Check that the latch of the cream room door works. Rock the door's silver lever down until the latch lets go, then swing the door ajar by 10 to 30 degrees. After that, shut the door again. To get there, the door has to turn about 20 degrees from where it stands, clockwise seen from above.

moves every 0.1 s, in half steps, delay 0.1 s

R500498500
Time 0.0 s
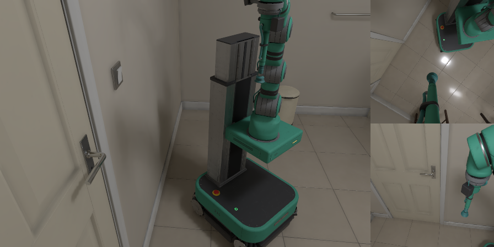C532 R560588453500600500578500563040e591564526

R496502499501500502500
R486506496502498506500
R472514490506494511500
R453522484507492517500
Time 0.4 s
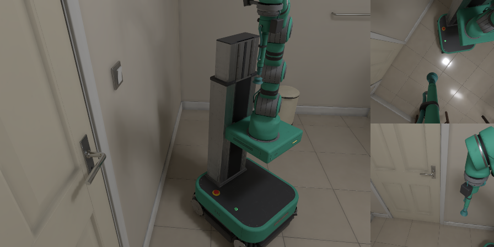C532 R556589452496600502577502564040e591565525

R436530479509488522500
R426534473511486528500
R421534469514486531500
R418530468514486531500
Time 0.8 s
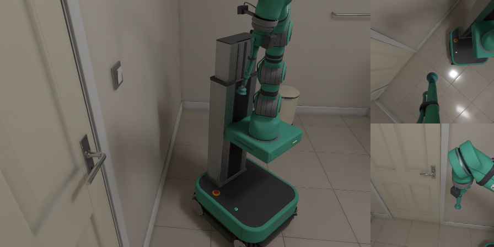C532 R541597446477597509569510572040e589567518

R419526465512484532500
R421522465512484532500
R422520460512484532500
R423516458512484532500
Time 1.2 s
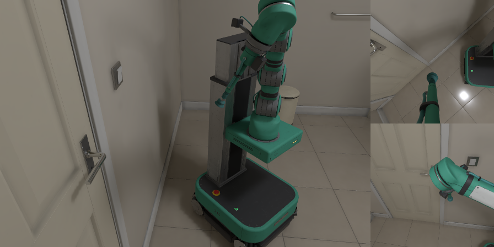C532 R523603438454588515557516581040e588571511

R427512456512484532500
R428512454512484532500
R430510453510484532500
R434506452510484532500
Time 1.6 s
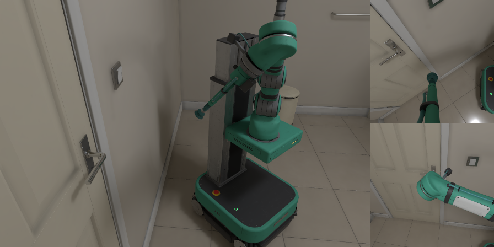C532 R506606428434573517543519588040e586575503

R437504449512484532500
R438502446512484532500
R438504446512484532500
R440502446512484532500
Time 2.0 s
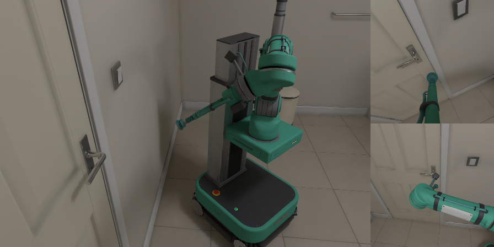C532 R492607416418555515528518594040e584580495

R443502447512484532500
R443504449512484532500
R440504452512484532500
R439506455512484532500
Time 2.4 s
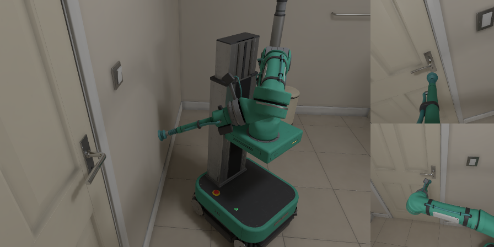C532 R479609404406533509514513598040e581587488

R438506459512484532500
R438510463512484532500
R440512471512484530500
R445512480511486526500
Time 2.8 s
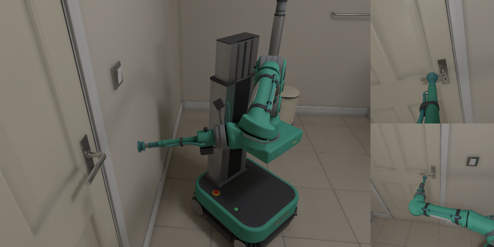C532 R465612396401511501501504600040e576593485

R456506489509490520500
R472506497504492513500
R487502500
R495498504501498504500
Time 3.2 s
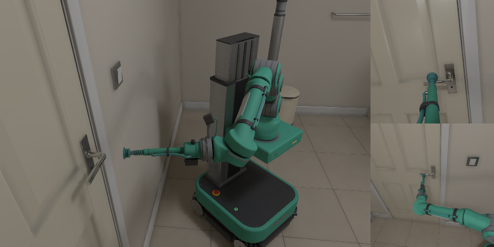C532 R458613394400501495495500600040e573595484

R499498503501500502500
hold
R503496501
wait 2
R503494501
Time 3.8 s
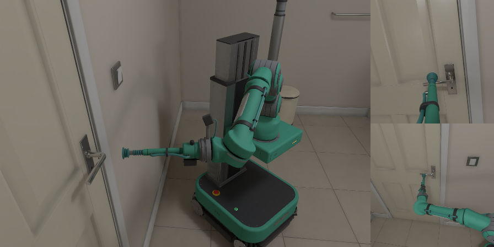C532 R458613394400500495495500600040e573595484

R503492503
hold
hold
hold
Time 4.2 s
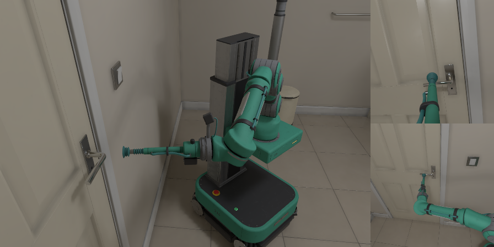C532 R458612394400500495495500600040e573594485

R493500498
R484502495
R467508490
R453514484
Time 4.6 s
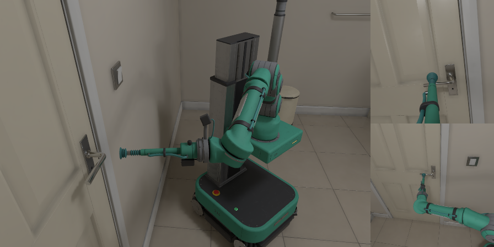C532 R454614393400500495495500600040e571597483

R441516479
R432514480
R428510486
R426506492
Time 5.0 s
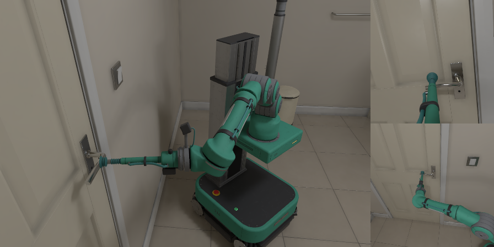C532 R439617389400501496496500600040e562609476

R433504494
R442508496
R466518498
R485530501
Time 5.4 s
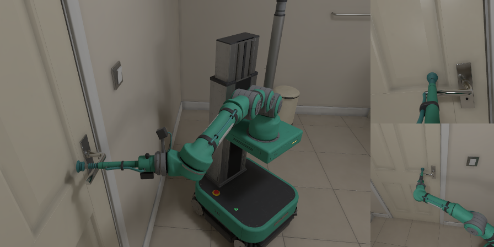C532 R427621388400501496496500600040e554621473

R497534499
R497536499
R498538501
R497538503500500500460
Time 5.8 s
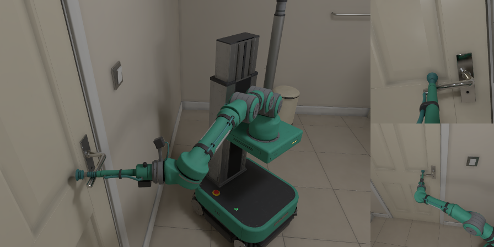C532 R426629387400500495495500600040e553623473

R496536508
R495534512
R491530511
R487522511
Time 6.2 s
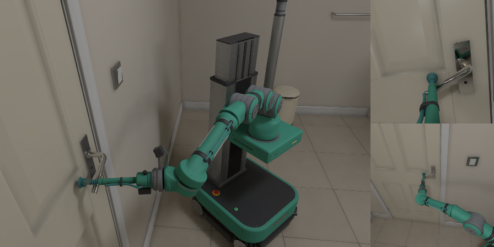C532 R425636389400500495495500600000e553624473

R482514508
R477506506
R474502504
R478502505
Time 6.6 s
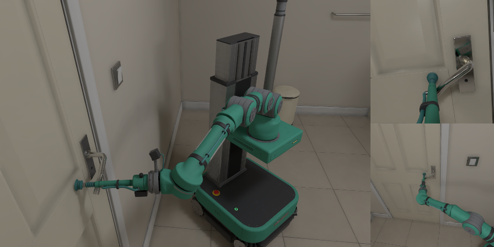C532 R422637388400500496496500600000e551628472

hold
hold
R488502508
R496502508
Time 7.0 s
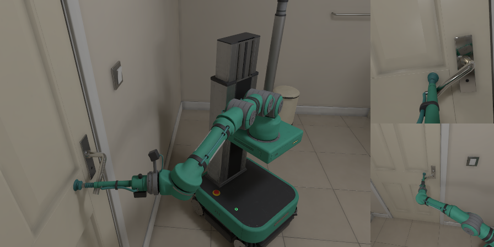C532 R422637388400500496496500600000e550629472

R510502505500500500500
R527502504500502500500
R545502502500504500500
R558502498500504500500
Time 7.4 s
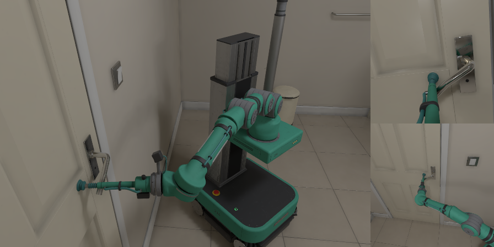C532 R427637388400500499499500600000e553628471

R568502495500502500500
R575502490498502501500
R578502487498502501500
R579502485498502501500
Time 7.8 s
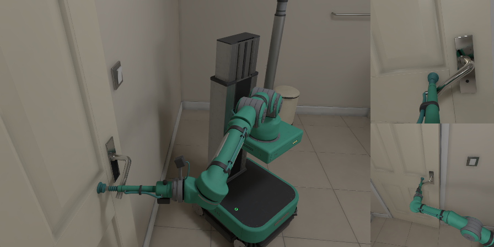C532 R444637385400500504504500600000e562625468

R579502483498502501500
R578502481498502501500
R570502482500502500500
R560500483500500500500
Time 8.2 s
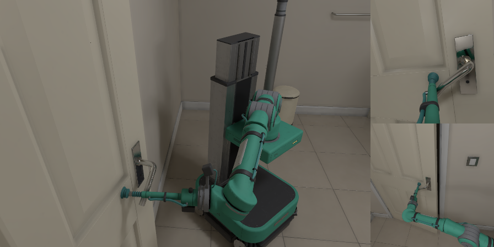C532 R461637379400500510510499600000e570629462

R546500485498500501500
R536500488
R525500494
R516500497498496501500
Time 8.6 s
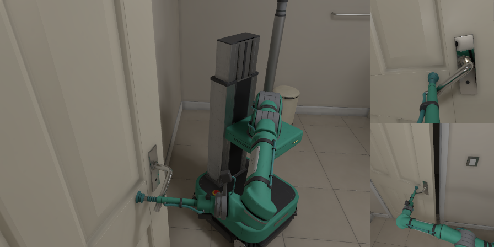C532 R469637376401500512512500599000e573634459

hold
hold
hold
R497500505
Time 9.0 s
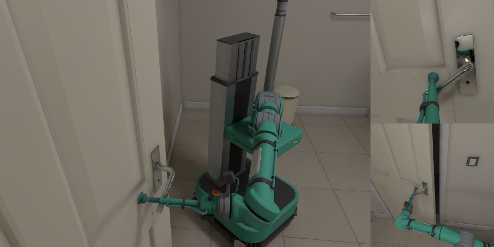C532 R470637376401500513513500599000e573635459

R492500507500494500500
R479502513
R468502517500492500500
R453500524500492500500
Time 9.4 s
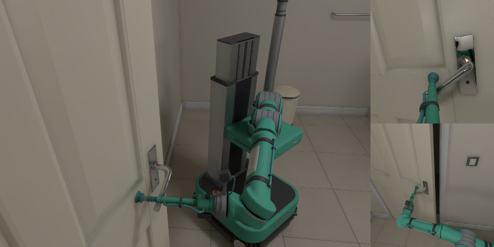C532 R466637377401500511511500599000e572631461

R442500527500490500500
R430500531500490500500
R422500532500490500500
R418500531500490500500
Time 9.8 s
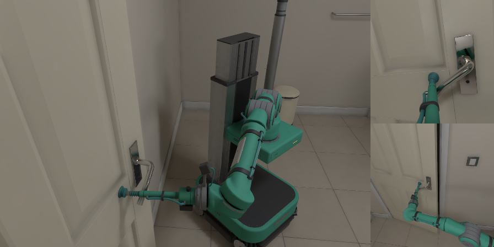C532 R451637383400500506506500600000e565625466

R417500529501490502500
R418500527501492502500
R421500523500494500500
R428500519500494500500
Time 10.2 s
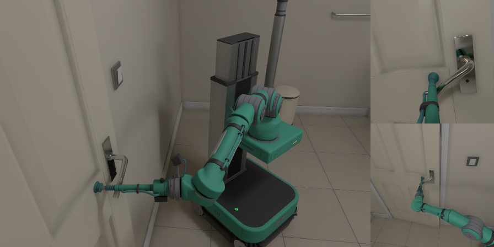C532 R433637387400500499499500600000e556624471

R438500516501494502500
R452500514
R463500510500498500500
R475500508
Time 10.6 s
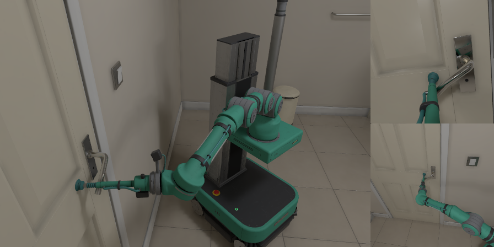C532 R422637389400500495495500600000e551628472

R480500509501498502530
hold
R482500508
hold
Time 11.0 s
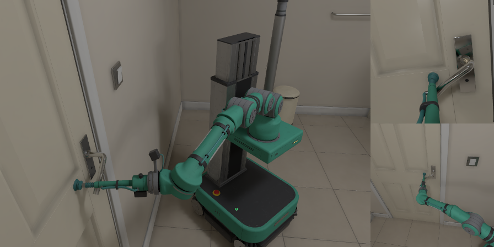C532 R421637389400500495495500600040e550628473

hold
R495500504500500500500
hold
hold
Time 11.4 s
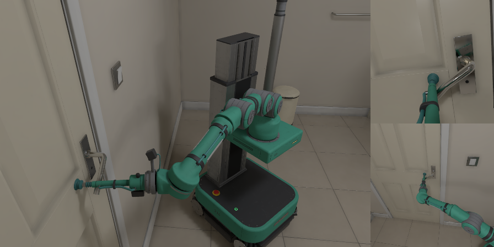C532 R420638389400501496496500600040e550629472

R496492501
R495482497
R494472494
R496464493
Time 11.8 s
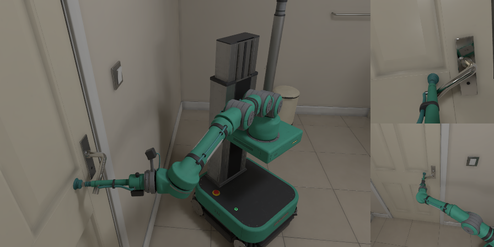C532 R420635388400501496496500600040e549631472

R501460496
R508460499
R516458503
R522456503
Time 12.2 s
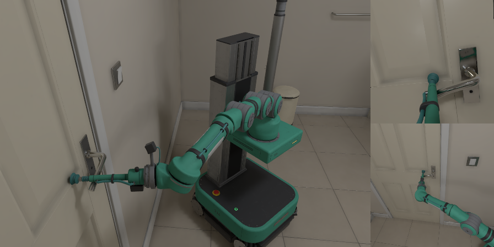C532 R422628387400500496496500600040e550629471

R524452503
R526452502
R539462504
R554474505
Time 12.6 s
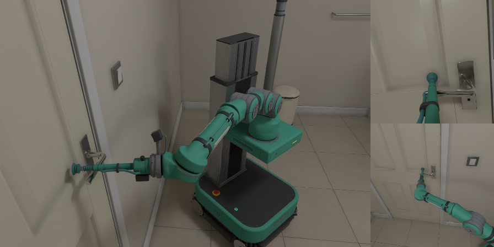C532 R428619388400500495495500600040e555620474

R566486504
R571492504
R582492505
R590488506
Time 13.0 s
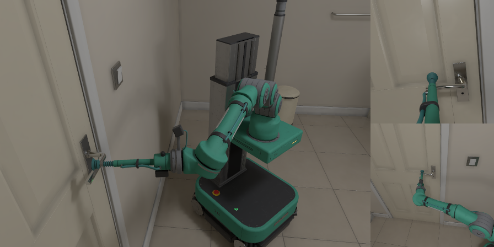C532 R443617388400500495495500600040e564607477

R597486506
R592484506
R582486505
R567488506
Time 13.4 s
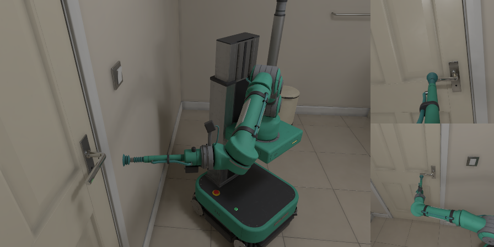C532 R463615389400500495495500600040e575597482

R546492504
R528494501
R511496503
R503496503500500500500
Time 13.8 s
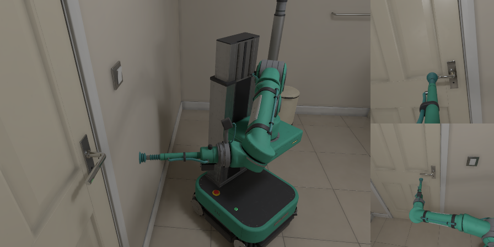C532 R470614390400500495495500600040e578594483

R501498502
hold
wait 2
R500498500
hold
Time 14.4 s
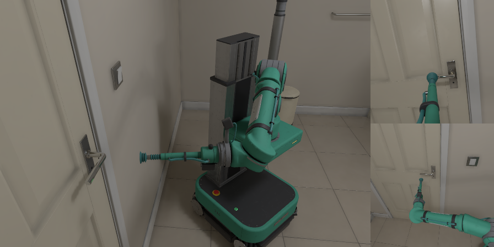C532 R470614390400500495495500600040e578594483

hold
hold
hold
hold
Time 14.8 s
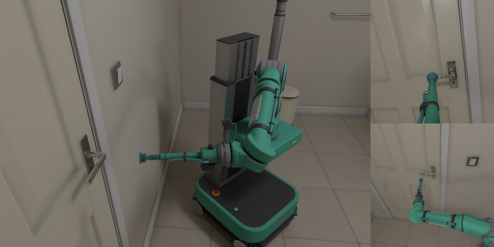C532 R470614390400500495495500600040e578595483

R501498502
hold
hold
hold
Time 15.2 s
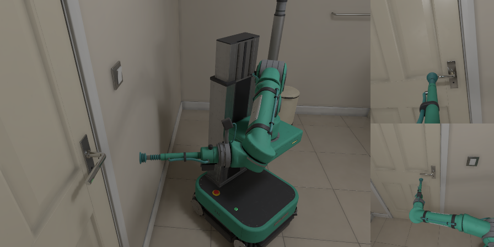C532 R470614390400500495495500600040e578595483

done
